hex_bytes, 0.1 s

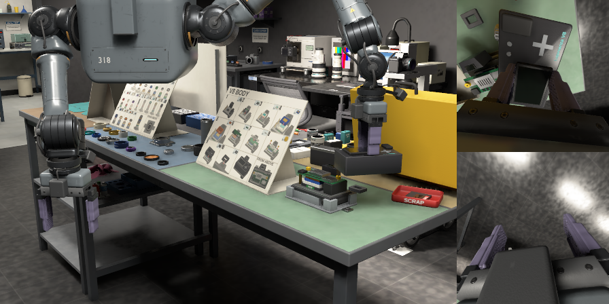R -351 437 1053, 0 100 0, -99 0 15, 94. L 356 335 1297, 0 100 0, 13 0 -99, 53. Base. Camera 1393, 0 26 97, 100 2 0

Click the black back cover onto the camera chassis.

8008008008008008000007537867D67F07FE97D890800800800
